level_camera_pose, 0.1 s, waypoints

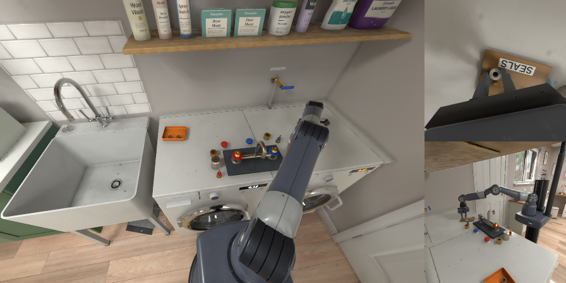R 533 697 641, 16 99 1, 5 0 -100, 28. Camera 722, 0 75 67, 100 0 0
R633674410516599501505500400028

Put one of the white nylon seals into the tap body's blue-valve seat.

R633674410516599501505500400014
